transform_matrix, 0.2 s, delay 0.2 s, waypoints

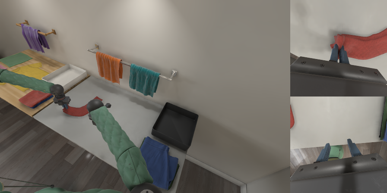R 632 -280 235, 9 5 -99, 10 -99 -5, 55. L 705 196 52, 0 1 -100, 49 -87 -1, 7. Base. Camera 288 -693 1011, 66 26 -70, 45 -89 9
right matrix: 0.991 0.099 0.088 0.632 0.095 -0.994 0.055 -0.280 0.093 -0.046 -0.995 0.235; gripper: 0.055
left matrix: 0.870 0.493 -0.001 0.705 0.493 -0.870 0.005 0.196 0.001 -0.005 -1.000 0.052; gripper: 0.007
base: 0.000 0.000 0.000

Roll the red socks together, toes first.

right matrix: 0.958 0.257 0.128 0.636 0.247 -0.965 0.093 -0.273 0.147 -0.058 -0.987 0.247
left matrix: 0.852 0.523 0.000 0.709 0.523 -0.852 -0.003 0.191 -0.002 0.002 -1.000 0.075; gripper: 0.005
base: 0.000 0.000 0.001
